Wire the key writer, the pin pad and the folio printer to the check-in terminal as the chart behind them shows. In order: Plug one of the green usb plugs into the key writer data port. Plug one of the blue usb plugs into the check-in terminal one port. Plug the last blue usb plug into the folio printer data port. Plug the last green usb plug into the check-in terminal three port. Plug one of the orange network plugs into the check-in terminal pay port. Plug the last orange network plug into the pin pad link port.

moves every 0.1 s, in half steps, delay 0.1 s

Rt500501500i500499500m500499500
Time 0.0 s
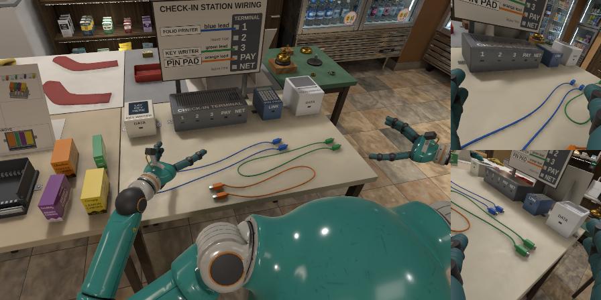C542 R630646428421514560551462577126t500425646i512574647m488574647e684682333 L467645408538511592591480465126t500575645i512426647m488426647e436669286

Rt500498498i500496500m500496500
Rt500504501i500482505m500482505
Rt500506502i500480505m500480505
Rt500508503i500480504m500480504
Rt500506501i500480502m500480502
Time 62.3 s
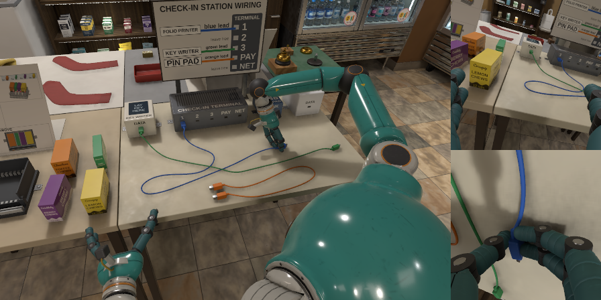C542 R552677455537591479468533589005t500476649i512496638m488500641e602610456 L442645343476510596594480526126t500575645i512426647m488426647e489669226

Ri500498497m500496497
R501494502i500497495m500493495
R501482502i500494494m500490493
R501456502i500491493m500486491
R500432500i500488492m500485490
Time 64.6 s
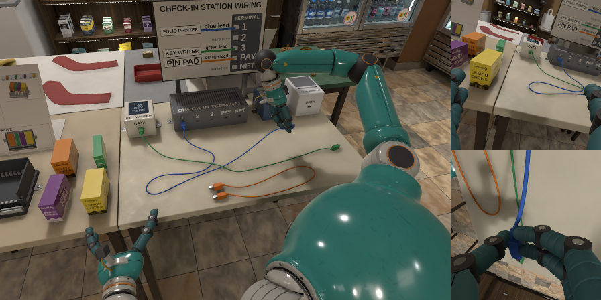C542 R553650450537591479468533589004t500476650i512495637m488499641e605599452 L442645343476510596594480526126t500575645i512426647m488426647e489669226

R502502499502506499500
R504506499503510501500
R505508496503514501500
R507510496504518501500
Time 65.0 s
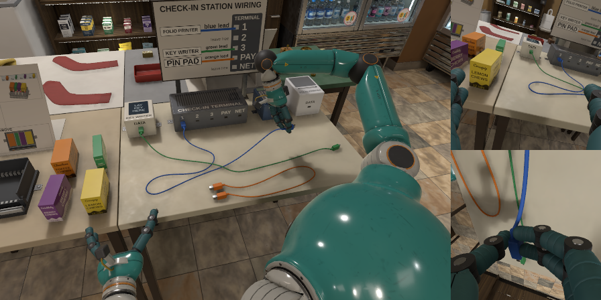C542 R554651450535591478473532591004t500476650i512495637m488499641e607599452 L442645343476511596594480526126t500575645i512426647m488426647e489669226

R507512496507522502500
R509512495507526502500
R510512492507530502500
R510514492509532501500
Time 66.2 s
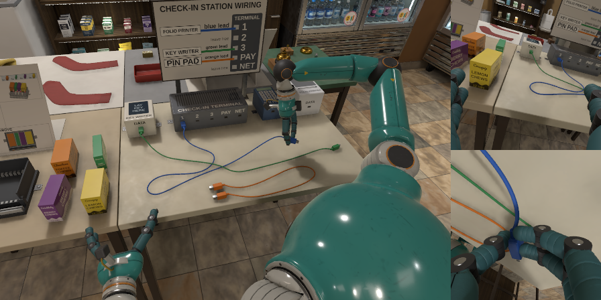C542 R559660446519596480550508586004t500476650i512495637m488499641e622601451 L442645343476510596594480526126t500575645i512426647m488426647e489669226

R508508498515556489500
R508508499517558486500
R506506500514562485500
R507506502513564481500
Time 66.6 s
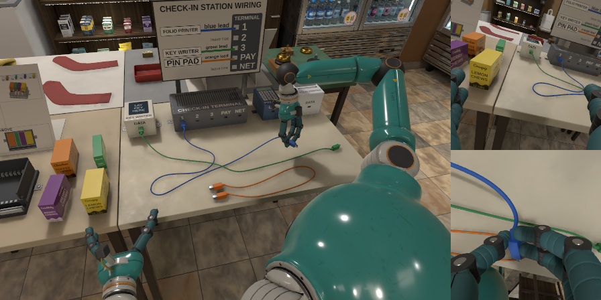C542 R561662445519597482578496562004t500476650i512495637m488499641e623601450 L442645343476510596594480526126t500575645i512426647m488426647e489669226

R508504504510568478500
R506504506509572476500
R508504510506578473500
R508504512501582472500
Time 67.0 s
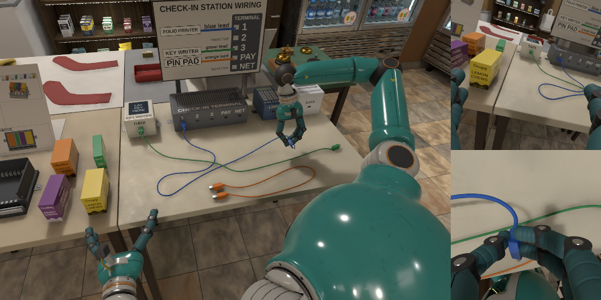C542 R562663446525594477597477509004t500476650i512495637m488499641e621601451 L442645343476511596594480526126t500575645i512426647m488426647e489669226

R507502516496588470500
R509502522492594469500e504520505
R512502525486602469500e516528505
R516502530478608471500e530526501
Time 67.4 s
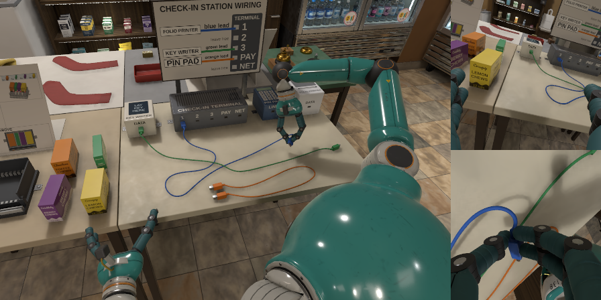C542 R564663450522587456574455450004t500476650i512495637m488499641e622605452 L442646343476511596594479526126t500575645i512426647m488426647e489669226

R519502538471614476500e547528495
R524502547464620480500e567530487
R533500555459622490500e587520471
R539500561461616498500e593510461
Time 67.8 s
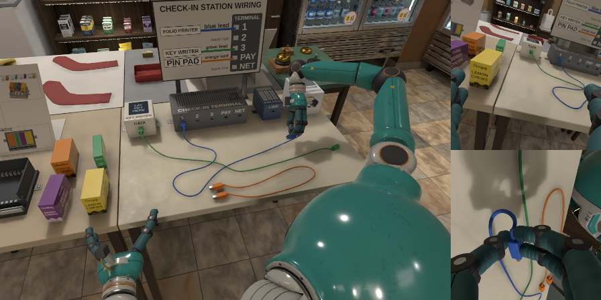C542 R568663456491573433515434426004t500476650i512495637m488499640e631610451 L442645343476511596594480526126t500575645i512426647m488426647e489669226

R541502560466604505500
R542500558472588511500
R543500553479574513500
R543500549483564512500
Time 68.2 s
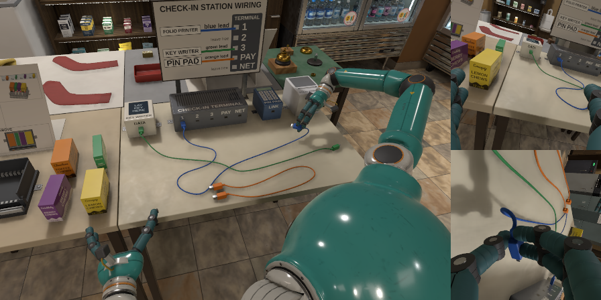C542 R575663470438554444469417454004t500476650i512495637m488499640e649610442 L442645343476510596594480526126t500575645i512426647m488426647e489669226

R543500543485556513500
R542500539489550512500
R539500536493544511500
R538498534495538510500
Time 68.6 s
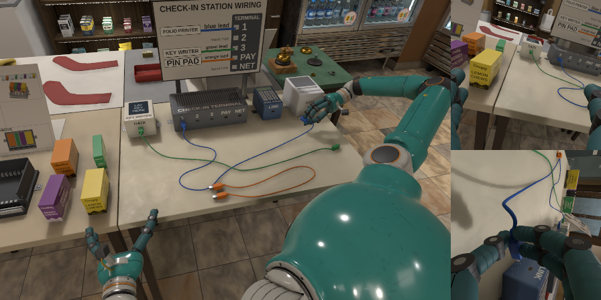C542 R585662481413541474463409481004t500476650i512495637m488499640e659606432 L442645343476510596594480526126t500575645i512426647m488426647e489669226

R537498528495532510500
R533498525496530508500
R530500522498526507500
R525500519498520507500
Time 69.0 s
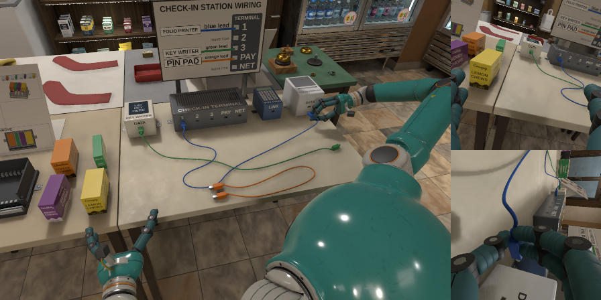C542 R593661488406534495466406492004t500476650i512495637m488499640e663604427 L442645343476510596594480526126t500575645i512426647m488426647e489669226

R521500514499516504500
R516498511499514503500
R513498506499510503500
hold
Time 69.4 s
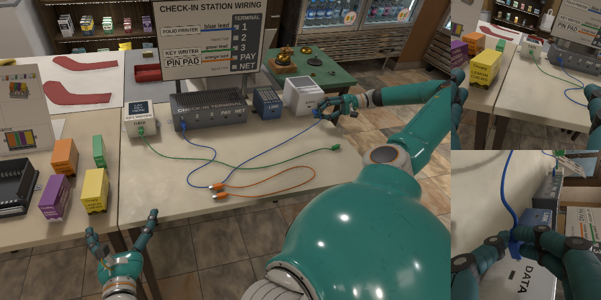C542 R598661491405531506469405497004t500476650i512495637m488499640e664603425 L442645343476510596594480526126t500575645i512426647m488426647e489669226

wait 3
R500500500
hold
R498500501
hold
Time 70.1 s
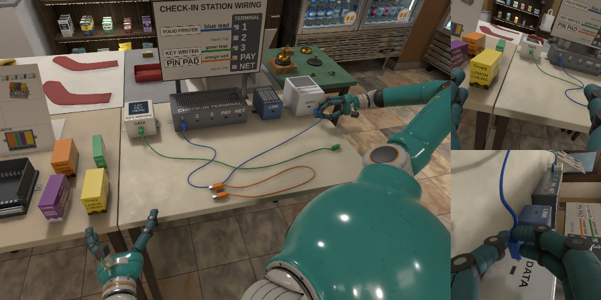C542 R598661491405531507469405497004t500476650i512495637m488499640e664603425 L442645343476511596594480526126t500575645i512426647m488426647e489669226

hold
hold
R499510511
R500520521
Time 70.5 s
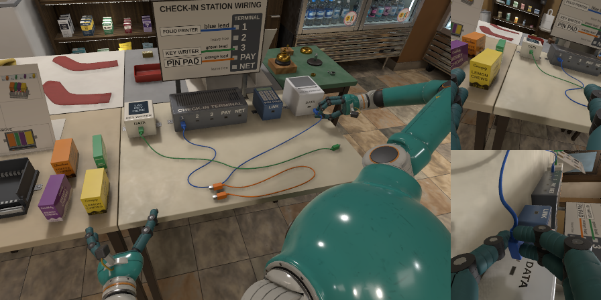C542 R598662492405531507469405497004t500476650i512495637m488499640e663604426 L442645343476510596594480526126t500575645i512426647m488426647e489669226

R499516517497502499500
hold
R500500500500500500500
hold
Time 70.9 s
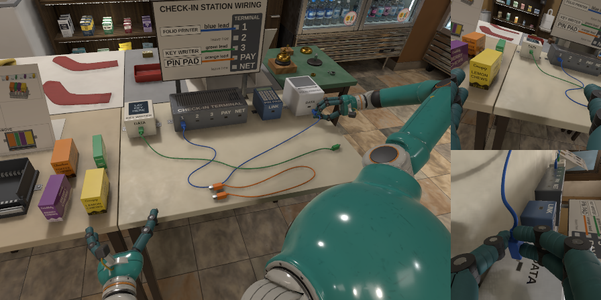C542 R598664494405531507469405498004t500476650i512495637m488499640e662605428 L442645343476510596594480526126t500575645i512426647m488426647e489669226

R500500500
hold
R499500504500504500500
R495504516500516500500
R494506525498520501500
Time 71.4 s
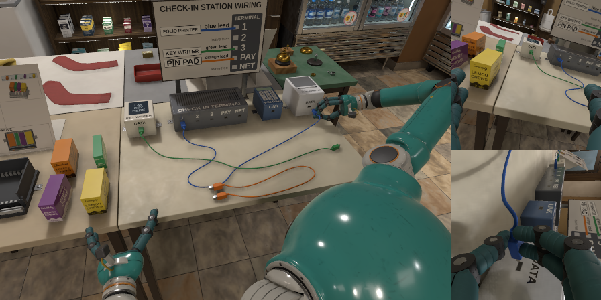C542 R597664495405531509469405499004t500476650i512495637m488499640e662605428 L442645343476511596594480526126t500575645i512426647m488426647e489669226

R492504521
R490504516500504500500
R491502511
R494500506
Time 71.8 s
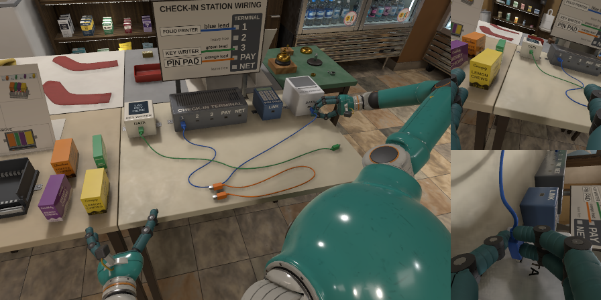C542 R596665499406531517469405502004t500476650i512495637m488499640e661605429 L442645343476511596594480526126t500575645i512426647m488426647e489669226

R496500506500496500500
R498502507501490502500
R504500511501484502500
R508500512500486500500
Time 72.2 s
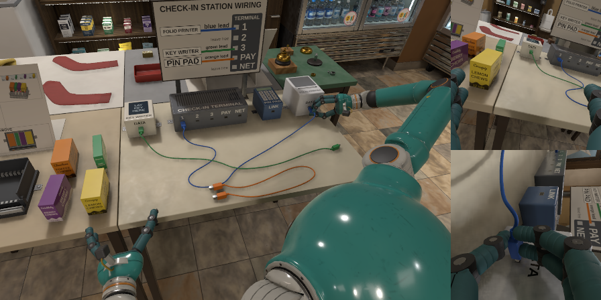C542 R595665500406530513470405501004t500476650i512495637m488499640e660607431 L442645343476510596594480526126t500575645i512426647m488426647e489669226

R506500511500492500500
hold
Ri500499498m500498498
R502500506502502499500i500499497m500497497
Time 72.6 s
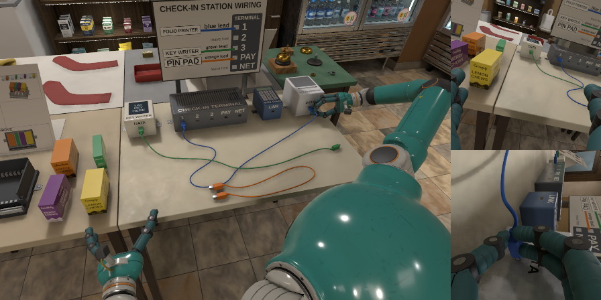C542 R596665501405530506470405499004t500476650i512495637m488499640e657609435 L442645343476510596594479526126t500575645i512426647m488426647e489669226

Ri500498496m500496496
Ri500495495m500493494
R500496506500500500500i500492495m500489493
R499496511496494499500i500489495m500486492
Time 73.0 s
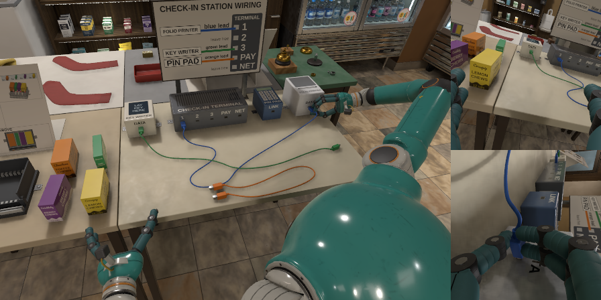C542 R596665501405531506469405499005t500478649i512498636m488501640e657609435 L442645343476510596594480526126t500575645i512426647m488426647e489669226

R501496515493488498500
R500500513500498500500
R497502509509512501500i500498500m500497500
R496502506514520504500i500496499m500495499
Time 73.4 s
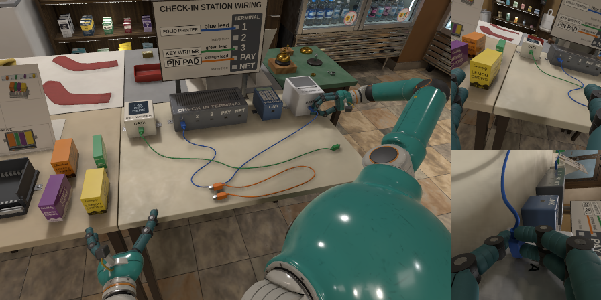C542 R596665502405531501469405500004t500477649i512496636m488500639e655610437 L442645343476510596594480526126t500575645i512426647m488426647e489669226

R494502506514518504500i500495498m500493498
R497502511509500503500i500492497m500490496
R501498516504480501500i500490495m500487494
R499498517497488499500i500488494m500486492
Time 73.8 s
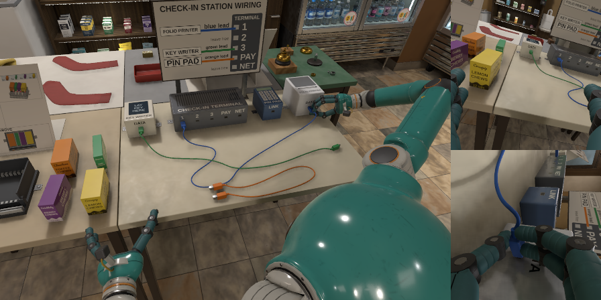C542 R596665502405529508471405494004t500477649i512496637m488500641e656610436 L442645343476510596594480526126t500575645i512426647m488426647e489669226

R494496515491506499500i500488493m500485490
R493496511489518497500
R495496510491518497500
R499500511499502498500
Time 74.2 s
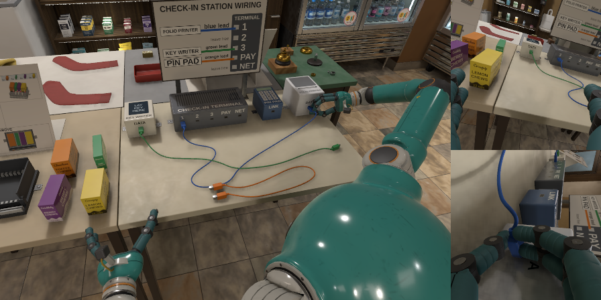C542 R595665503405531508469405502004t500476650i512495637m488499640e657608434 L442645343476510596594480526126t500575645i512426647m488426647e489669226

R502502514507484502500
R502502514507488502500
R500502513504504501500
Ri500500498m500499499
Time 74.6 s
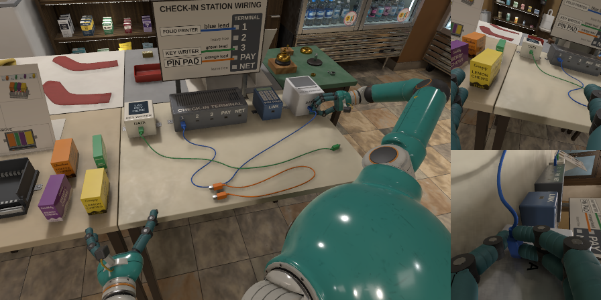C542 R595665503405530503470405498004t500475650i512495637m488498639e655610437 L442645343476510596594479526126t500575645i512426647m488426647e489669226

Ri500499497m500498499
Ri500499496m500497498
Ri500496495m500493496
R499498511i500493494m500490495
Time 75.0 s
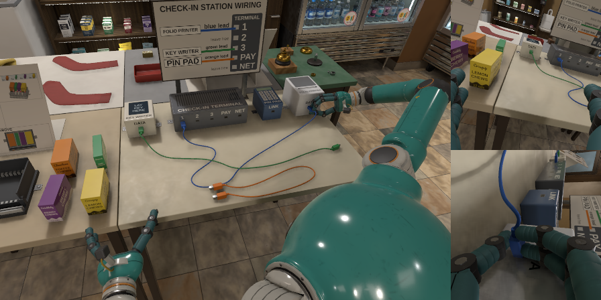C542 R595665503405531505469405499005t500478649i512498636m488501640e656610436 L442645343476510596594479526126t500575645i512426647m488426647e489669226

R499498504i500489494m500487494
R499498496
R498498494502502499500
hold
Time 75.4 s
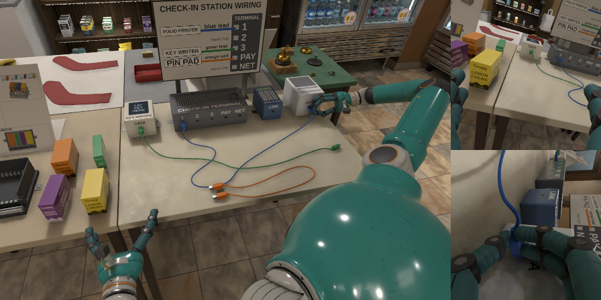C542 R595665503405531507469405498005t500477649i512497636m488500640e657609435 L442645343476511596594480526126t500575645i512426647m488426647e489669226

R501500496
hold
Rt500501499i500502502m500502502
Rt500483499i500503503m500503503
Ri500505504m500504504
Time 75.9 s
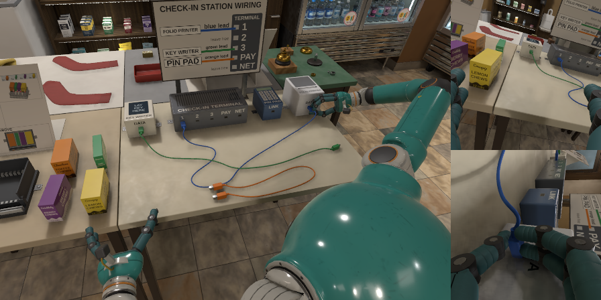C542 R595665503405531507469405498007t500475649i512497637m488500641e657609435 L442645343476511596594480526126t500575645i512426647m488426647e489669226

Rt500483499i500503502
Rt500483497i500500499m500500501
Rt500491497i500498499m500498498
Rt500499498
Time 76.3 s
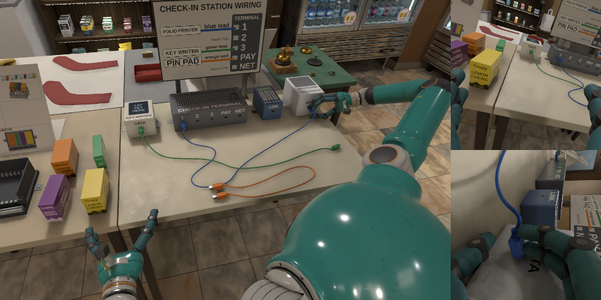C542 R595665502405531507469405498031t500454647i512500639m488503644e657609435 L442645343476511596594480526126t500575645i512426647m488426647e489669226

Rt500504499i500498500m500498498
Rt500504500
hold
hold
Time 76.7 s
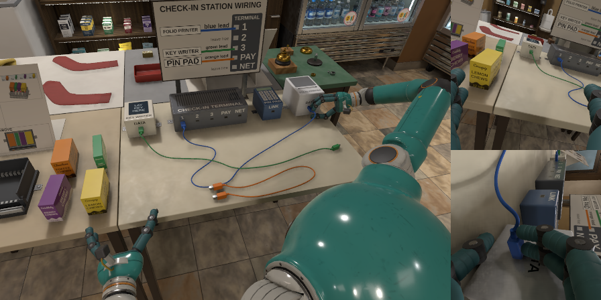C542 R595665502405531507469405498027t500456646i512498639m488502642e657609435 L442645343476511596594480526126t500575645i512426647m488426647e489669226

hold
R505494503
R513486502
R535474493t500501500
R553462481
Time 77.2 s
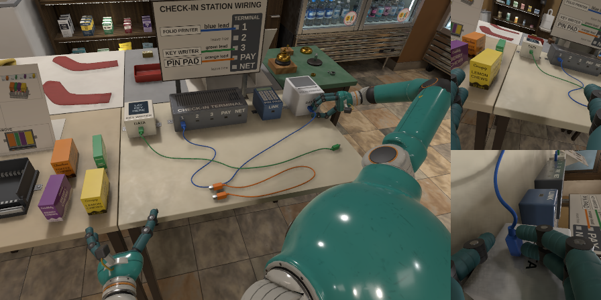C542 R597663502405531507469405498026t500456646i512498639m488501642e658607433 L442645343476511596594480526126t500575645i512426647m488426647e489669226

R546444466
R526428451
R516428440t500501499
R514436439e533466428
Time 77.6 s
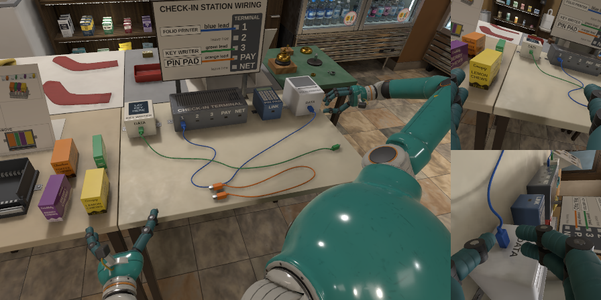C542 R605652495405531507469405498026t500457646i512498639m488501642e664602424 L442645343476511596594480526126t500575645i512426647m488426647e489669226

R512438452e525476441
R509434470
R506432479
R505436482
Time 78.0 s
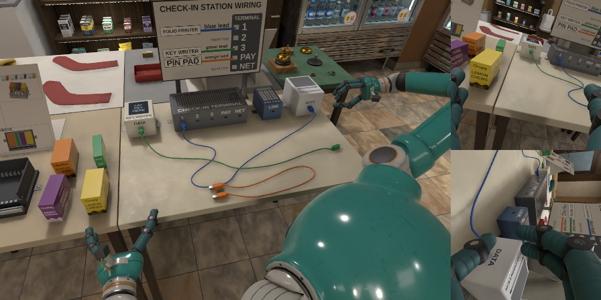C542 R608638485405531507469405499025t500458645i512498639m488501642e669595411 L442645343476510596594480526126t500575645i512426647m488426647e489669226

R502460487
R501486496
hold
hold
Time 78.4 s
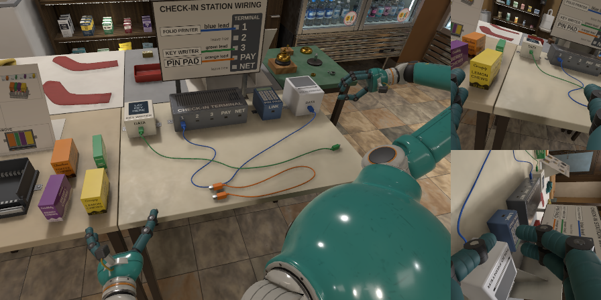C542 R608629482405531507469405499025t500458645i512498639m488501642e670592406 L442645343476510596594480526126t500575645i512426647m488426647e489669226

hold
hold
hold
R499502498502498499500
R496506495506494500500
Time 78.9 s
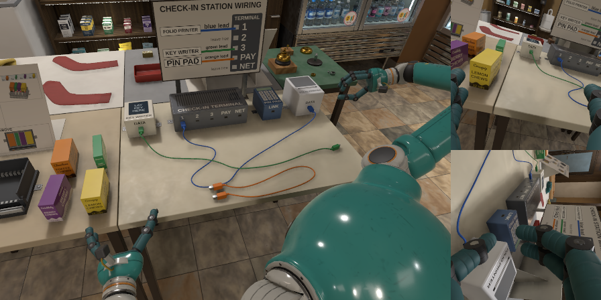C542 R608629482405531507469405498025t500458645i512498639m488501642e670592407 L442645343476511596594480526126t500575645i512426647m488426647e489669226

R492508490512490498500
R489512487516486497500
R488514483520480496500
R485518480523476494500
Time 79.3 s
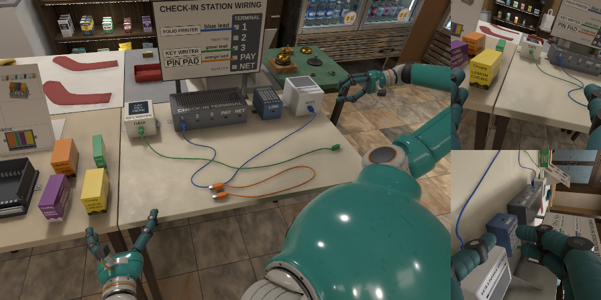C542 R606632479405532500468407484025t500458645i512498639m488501642e670593408 L442645343476511596594480526126t500575645i512426647m488426647e489669226

R484520478528474495500
R482524472533468498500
R482526470537464498500
R481526468539460498500
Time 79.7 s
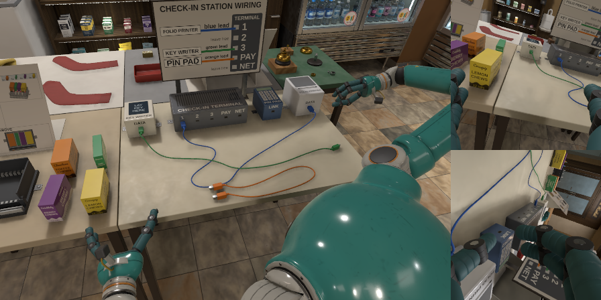C542 R603637473408537487472415455025t500458645i512498639m488501642e670595410 L442645343476511596594480526126t500575645i512426647m488426647e489669226

R480528464542456499500
R481530462547452502500
R483532461550448505500
R485532461551444507500
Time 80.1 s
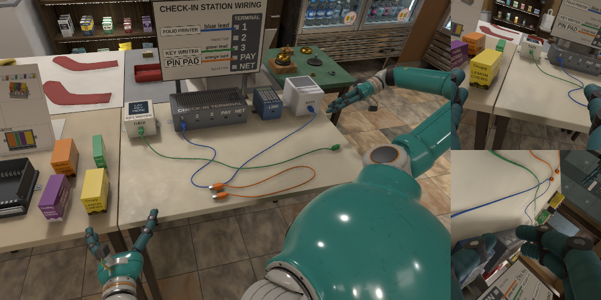C542 R599644465416544470494437423025t500458645i512498639m488501642e669598414 L442645343476511596594480526126t500575645i512426647m488426647e489669226

R487532460550440511500e495520523
R489532459551434513500e495524525
R494532462551432515500
R497532465552430519500
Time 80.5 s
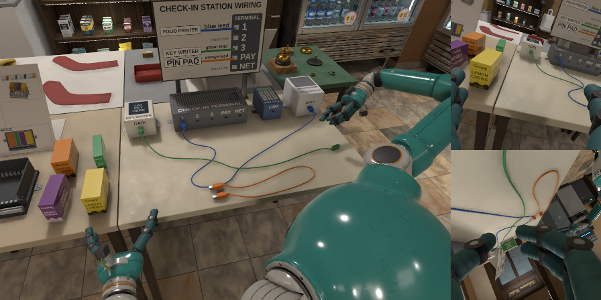C542 R596651456431553451539471413025t500458645i512498639m488501642e668602419 L442645343476511596594480526126t500575645i512426647m488426647e489669226

R500532466551426521500
R501528472547424522500
R503526478546422525500
R506526481542420526500e487514523
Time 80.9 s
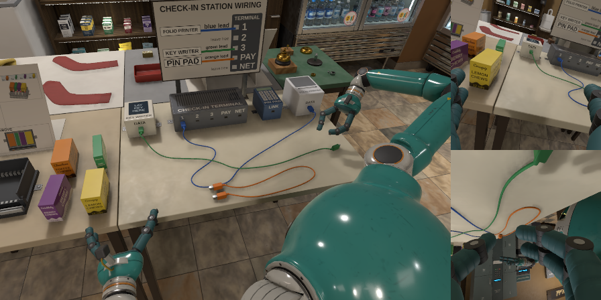C542 R597657450450563441578504438025t500458645i512498639m488501642e665603423 L442645343476511596594480526126t500575645i512426647m488426647e489669226

R508524485540418525500e487516523
R508522491536418526500e485512524
R509518495531418526500e482506523
R511516501529418524500e482504521
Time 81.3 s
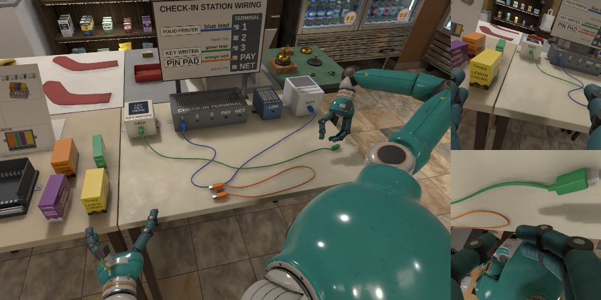C542 R599663447478575438594533507025t500458645i512498639m488501642e661606429 L442645343476511596594480526126t500575645i512426647m488426647e489669226

R510514505524420522500e482504521
R508508510521422520500e482504521
R506506513518422517500
R507504515516426516500
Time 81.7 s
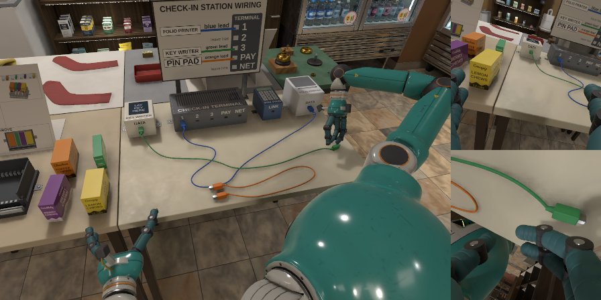C542 R602666449502584445567539563025t500458645i512498639m488501642e657607434 L442645343476511596594480526126t500575645i512426647m488426647e489669226

R506502517513430513500
R506500517510434511500
R504498518507438508500
R502496520506442506500
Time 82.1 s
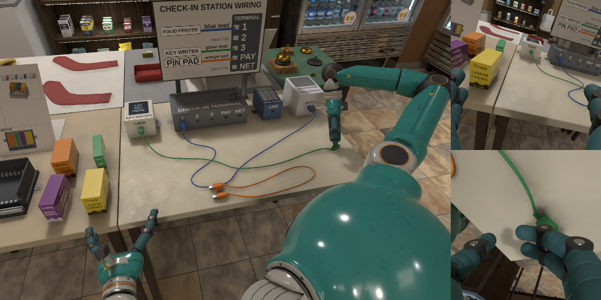C542 R603666452517588456530537588025t500458645i512498639m488501642e655607436 L442645343476511596594480526126t500575645i512426647m488426647e489669226

R500494519506448504500
R499492517505454503500
R499492515503458501500
R499494515503464501500
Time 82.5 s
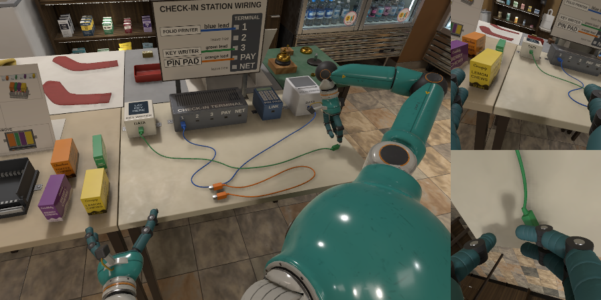C542 R604664457530591470491534594025t500458645i512498639m488501642e651606439 L442645343476511596594480526126t500575645i512426647m488426647e489669226

R500494513502472499500
R499494509502478499500
R498496507500484500500
R499498504500490500500
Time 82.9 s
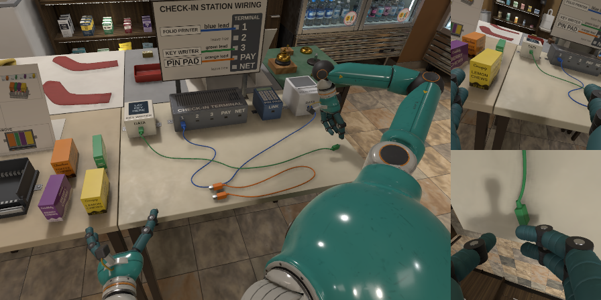C542 R604663459535591477474533591025t500458645i512498639m488501642e649606440 L442645343476511596594480526126t500575645i512426647m488426647e489669226

hold
R500500500500498500500
hold
hold
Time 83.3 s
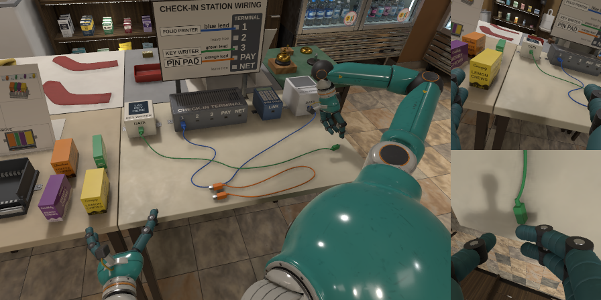C542 R604663460535591478472533590025t500458645i512498639m488501642e649606440 L442645343476511596594480526126t500575645i512426647m488426647e489669226

R498532486500492500500
R496560476500484500500
R496562482500488500500
R498546494
